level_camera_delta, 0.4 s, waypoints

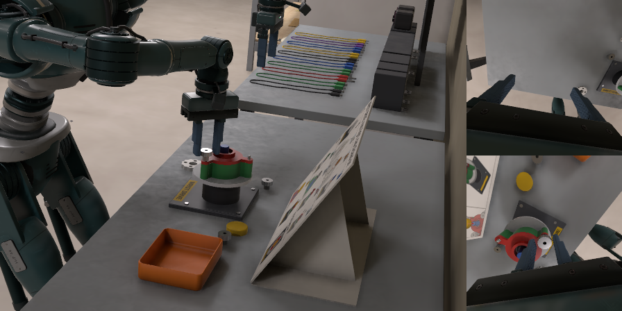R -10 583 1509, -1 100 0, -91 -1 -42, 33. L 124 478 1922, 0 100 0, -27 0 -96, 110. Base. Camera 1540, 3 37 93, 100 -8 0

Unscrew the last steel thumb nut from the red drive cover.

R499500499499609500500 L500500500 B500500500
